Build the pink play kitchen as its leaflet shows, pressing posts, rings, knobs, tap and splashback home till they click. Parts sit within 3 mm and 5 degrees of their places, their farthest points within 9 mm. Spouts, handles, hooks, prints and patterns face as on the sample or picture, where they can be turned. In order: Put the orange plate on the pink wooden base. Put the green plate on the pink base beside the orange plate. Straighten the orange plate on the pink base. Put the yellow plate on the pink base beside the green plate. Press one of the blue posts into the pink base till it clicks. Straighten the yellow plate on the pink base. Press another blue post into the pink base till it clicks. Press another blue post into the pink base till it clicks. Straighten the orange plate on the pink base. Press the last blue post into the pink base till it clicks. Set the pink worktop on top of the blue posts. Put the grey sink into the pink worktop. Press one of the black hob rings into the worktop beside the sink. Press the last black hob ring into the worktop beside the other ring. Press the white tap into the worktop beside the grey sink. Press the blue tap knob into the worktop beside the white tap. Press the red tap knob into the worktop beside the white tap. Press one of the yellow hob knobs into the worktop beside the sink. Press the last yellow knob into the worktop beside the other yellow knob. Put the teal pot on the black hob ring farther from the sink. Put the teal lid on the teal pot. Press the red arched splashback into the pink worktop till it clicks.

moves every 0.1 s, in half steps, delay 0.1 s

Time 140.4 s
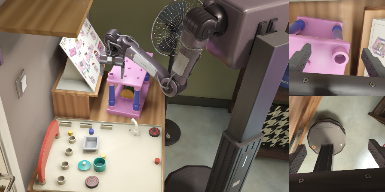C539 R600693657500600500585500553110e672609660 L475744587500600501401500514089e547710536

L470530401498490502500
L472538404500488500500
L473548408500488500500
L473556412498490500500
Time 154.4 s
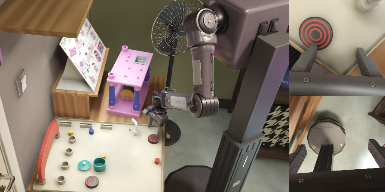C539 R601693657500600500585500553110e672609661 L532801555491599491446502584069e569698490

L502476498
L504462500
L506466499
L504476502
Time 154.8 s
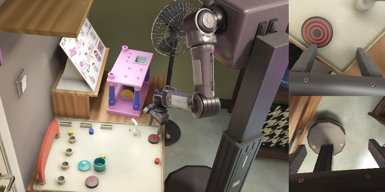C539 R600693657500600500585500553110e672609660 L533798555490599493446501584069e570696487

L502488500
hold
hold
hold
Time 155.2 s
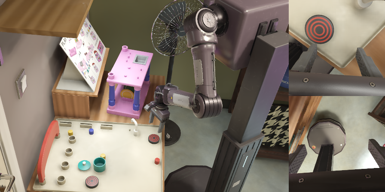C539 R600693657500600500585500553110e672609660 L534794555490599494446500584069e571695486

L499496486e499492492
L499490470
L499488454500498500500
L499490448
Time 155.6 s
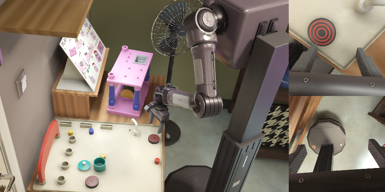C539 R600693657500600500585500553110e672609660 L533793552490599494446500584069e572693484

L498500460
L497514474
L497526486
L495532494
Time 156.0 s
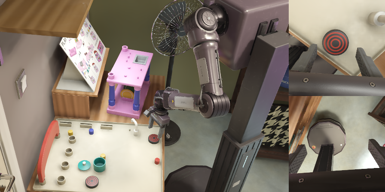C539 R600693657500600500585500553110e672609660 L533792544490599494445500583069e575689481

L496534496
L498532496
L500528496e485512508
L500522498
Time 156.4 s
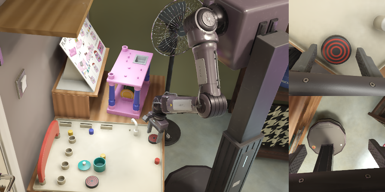C539 R600693657500600500585500553110e672609661 L532800543490599493445500583069e574692484

L498512498
hold
hold
hold
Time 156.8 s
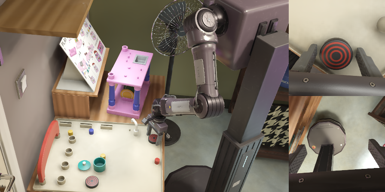C539 R600693657500600500585500553110e672609660 L531803543490599493445500583069e572693484

hold
L502498498500500500477
hold
hold
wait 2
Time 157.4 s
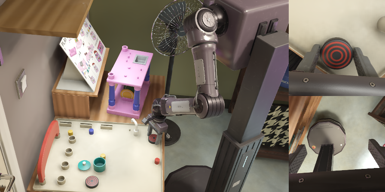C539 R600693657500600500585500553110e672609660 L531803542490599493445500583059e572693484

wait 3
L500484500
L500462502
L501438506500502502500
L500420516502504504500
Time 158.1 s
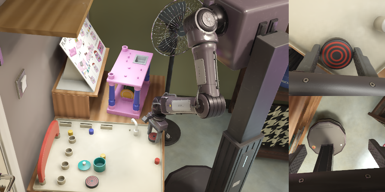C539 R600693657500600500585500553110e672609660 L531799543490599493445500583058e573692483

L495410529503508506500
L492408539503510506500e484482482
L491408547505512506500e479490488
L489412553505514506500e481500496
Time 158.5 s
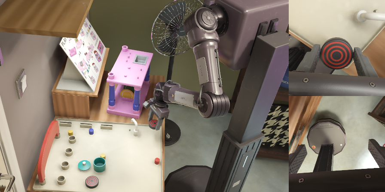C539 R600693657500600500585500553110e672609660 L530780549486599496450496586058e574686478

L488416558505514506500e491514509
L486416562505516506500
L482418560502518502500
L476422561500518498500
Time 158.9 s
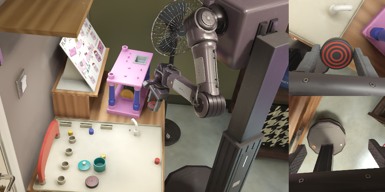C539 R600693657500600500585500553110e672609660 L527761562482598501460491591058e571688479

L468430564493520495500
L460438566489522493500
L451450571491520493500
L447460574493518495500
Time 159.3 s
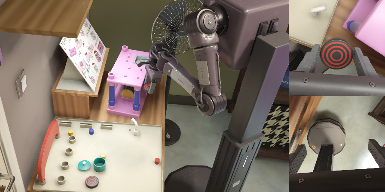C539 R600693657500600500585500553110e672609660 L521747574485599501472495596058e578703502

L446470578496516496500
L446480582498514500500
L448490584500512500500
L448496584502510500500
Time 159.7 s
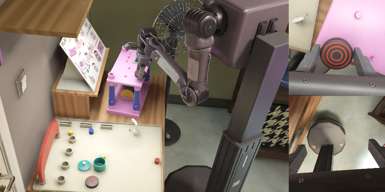C539 R600693657500600500585500553110e672609660 L508739594488599498487501599058e565711526

L454500579502508502500
L459504570502506502500
L469504551502504502500
L481502532
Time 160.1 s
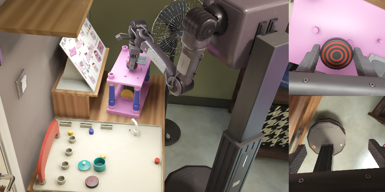C539 R600693658500600500585500553110e672609660 L498739612488599498493501600058e553711541

L493502513
hold
hold
hold
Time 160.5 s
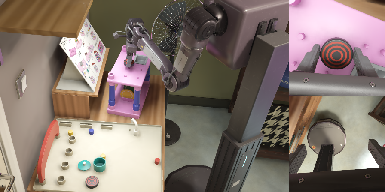C539 R600693657500600500585500553110e672609660 L495740617488599499494500600058e550710544

L500510498
L500520498
L502526496
L502526496
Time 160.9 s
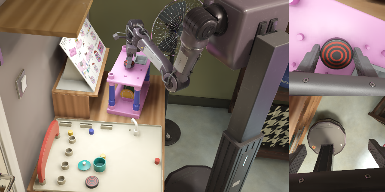C539 R600693657500600500585500553110e672609660 L495742617488599499494500600058e550710544

L502518498
L500512498
L502514498
L502518496
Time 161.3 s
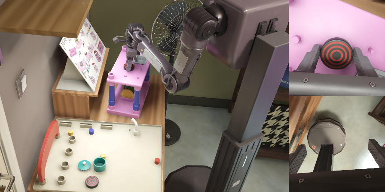C539 R600693657500600500585500553110e672609660 L495746617488599499494500600058e550710542

L502524496
L502530496
L502530496
hold
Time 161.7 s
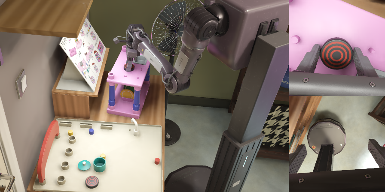C539 R601693657500600500585500553110e672609660 L495747617487599500494499600058e549710542

hold
L500514496
L500502496498498496510
L500498498
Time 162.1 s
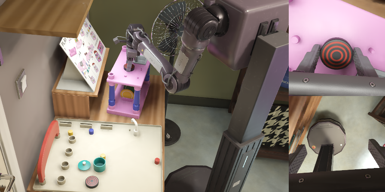C539 R601693657500600500585500553110e672609661 L495747617487599500494500600058e549710542

hold
hold
L502496496500500500500
L502484496
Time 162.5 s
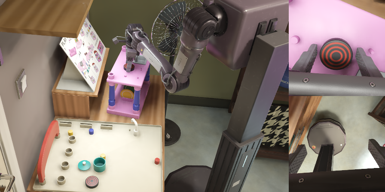C539 R600693657500600500585500553110e672609660 L495747617489599499493500600068e549710543

L501472492500500500507
L496470476500494500500
L491476453500490500500
L486484423500484500500
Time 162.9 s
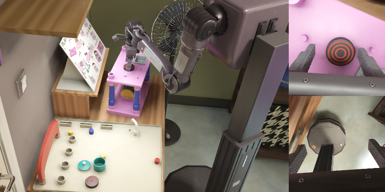C539 R600693658500600500585500553110e672609660 L494742613488599499491500600075e550710543

L482490399500480500500e530506463
L479498392500478500500e534504462
L479506390498478500500e532502463
L477516392498478500500
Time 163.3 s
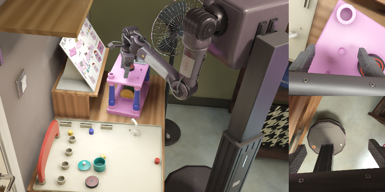C539 R600693657500600500585500553110e672609660 L490740592489599497476500597075e558712534

L477524394500478500500
L477530396498478498500
L480534398498480498500
L480538398498480498500
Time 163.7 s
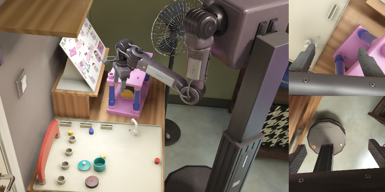C539 R600693657500600500585500553110e672609660 L485745571490599495462501592075e566711528

L480540398500480500500
L480542398500480500500
L480544400500480498500
L478544402500480498500
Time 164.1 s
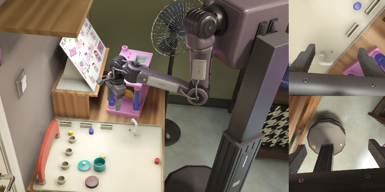C539 R600693657500600500585500553110e672609660 L480756546493600494446501584075e571711526

L480546402498480500500
L480544402498480500500
L480544402500480500500
L478544402500478502500
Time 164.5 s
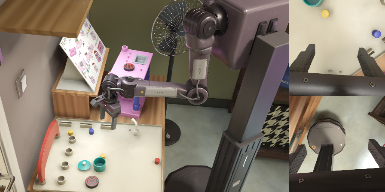C539 R600693657500600500585500553110e672609660 L475766524495600493434502575075e569711528

L478546402498478502500
L480546402498478502500
L480548402498478502500
L480548403498480504500
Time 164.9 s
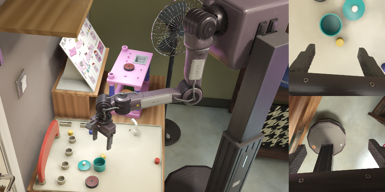C539 R600693657500600500585500553110e672609660 L471777503495600491422502563075e562711527

L480548405498480504500
L481546409498480502500
L482542417498482502500
L488530439498486502500
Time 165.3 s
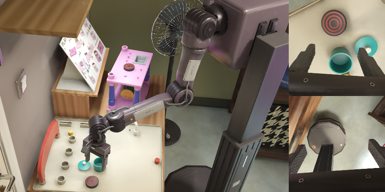C539 R600693657500600500585500553110e672609660 L466788482495599490413501550075e551710521

L494518462498490502500
L500508482
hold
hold
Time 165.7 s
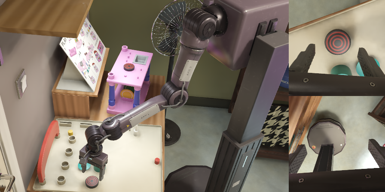C539 R600693657500600500585500553110e672609660 L464792475495599489411500545075e545708517

hold
hold
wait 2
L504498500
hold
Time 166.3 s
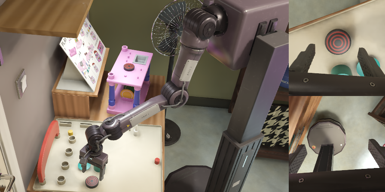C539 R600693657500600500585500553110e672609660 L464792475495599489411500545075e545708517

hold
hold
L500512498
L498526498
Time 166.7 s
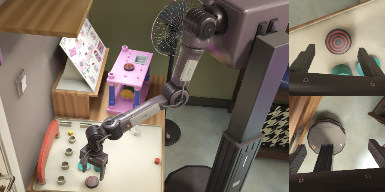C539 R600693657500600500585500553110e672609660 L465792475495599489411500545075e546708517

L498538496e478492484
L497546494
L500538496
L500522498
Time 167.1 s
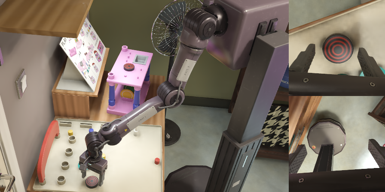C539 R600693657500600500585500553110e672609660 L464801474495599489411500545075e541707515

L502508498
hold
L502498500
L502498500500500500470
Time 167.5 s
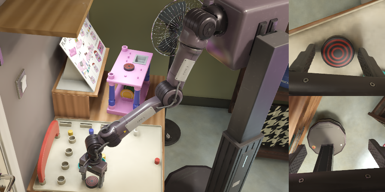C539 R600693657500600500585500553110e672609660 L464803474495599489411500545075e539706514

hold
hold
hold
hold
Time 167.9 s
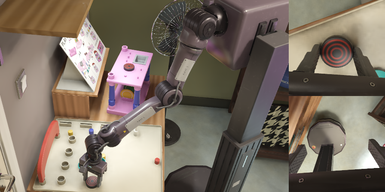C539 R600693657500600500585500553110e672609660 L464803474495599489411500545058e539706514

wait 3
L502480500
L503460506
L509442525500504500500
L513430547500506500500
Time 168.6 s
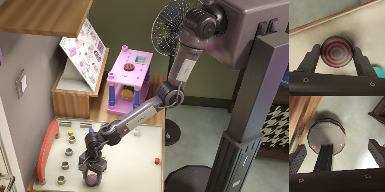C539 R600693657500600500585500553110e672609660 L464799475495599489411500545057e542707515

L519430566500508500500
L520438582502510500500
L521446590502512500500
L521450592500512500500
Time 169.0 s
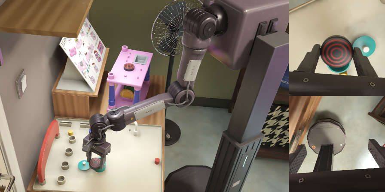C539 R600693657500600500585500553110e672609660 L467785489494599489413500550057e554711522

L523452592500510500500
L523452592502510500500
L523452592502512500500
L523452592500512500500
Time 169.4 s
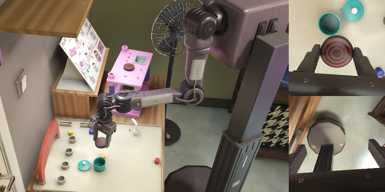C539 R600693657500600500585500553110e672609660 L471774509493599490418500557057e565711526

L523452592500512500500
L523452590502512500500
L523452590502512500500
L523454592500510500500
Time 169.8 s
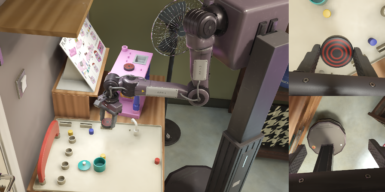C539 R600693657500600500585500553110e672609660 L476763530491599491424500565057e571711524

L523454592500510500500
L523456592502512500500
L523458592502512500500e476504504
L524460594502512500500
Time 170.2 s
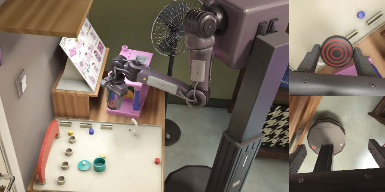C539 R600693657500600500585500553110e672609660 L481753551491599491429500571057e569710520

L524462596500512500500
L524464596500512500500
L524468596502512498500
L524472598502512498500
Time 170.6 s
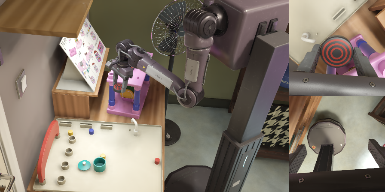C539 R600693657500600500585500553110e672609660 L486745572490599492436500577057e561711522

L524478594500512500500
L520484582500510500500
L516490561502508500500
L510494537
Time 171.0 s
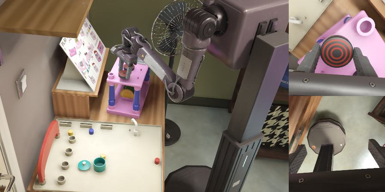C539 R600693657500600500585500553110e672609660 L491741591490599492442500582057e552711530

L506498516
L502498502500502498500
hold
L500498498500500500500
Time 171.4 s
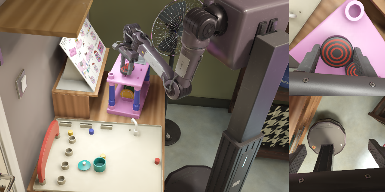C539 R600693657500600500585500553110e672609660 L493740598490599493445500584057e551711533

L500502498
L500510498
L502520496
L502526496
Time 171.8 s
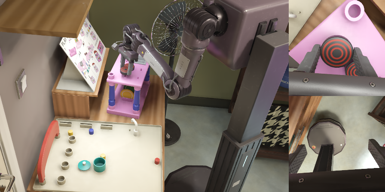C539 R600693657500600500585500553110e672609660 L492741598490599493445500584057e551711533

L502526498
L500520498
L500514500
L502512498
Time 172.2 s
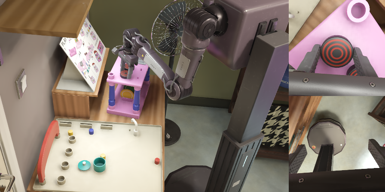C539 R600693657500600500585500553110e672609660 L492746598490599493445500584057e551711531

L504516498
L504522496
L504528496
L504528496
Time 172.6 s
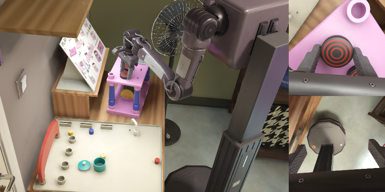C539 R601693657500600500585500553110e672609660 L492747598489599494445499584057e551711531

hold
hold
L502514498
L502502498500500496511
L502498498
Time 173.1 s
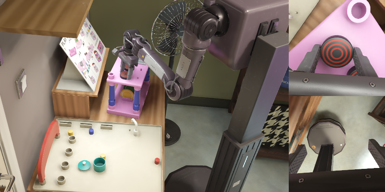C539 R601693657500600500585500553110e672609661 L492747598489599493445500584058e551711531

hold
hold
hold
hold
